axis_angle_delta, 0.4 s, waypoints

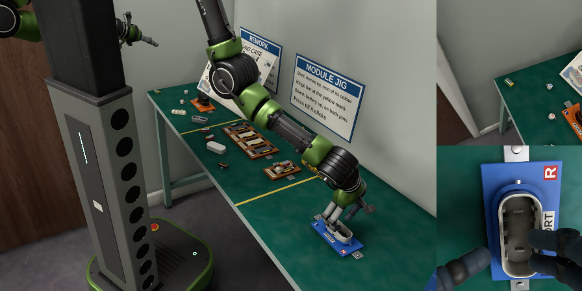R 131 -713 838, -2 -2 -100, -92 40 1, 30, tips 0 -24 131, 12 23 134, -12 23 134. L 303 267 1121, 67 47 -57, 58 -82 0, 126, tips 0 75 145, 12 -74 147, -12 -74 147. Base. Camera -625 -841 1551, 67 50 -55, 60 -80 1

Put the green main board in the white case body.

right position: 10.8 5.6 3.0; rotation: -0.63 -0.30 0.71 26.7; gripper: 2.7; thumb: 0.0 0.0 -0.1; index: 0.0 -0.1 -0.2; middle: 0.0 -0.1 -0.4
left position: 0.1 0.1 -0.1; rotation: -0.99 0.14 0.04 0.1
base: 0.0 0.0 0.0
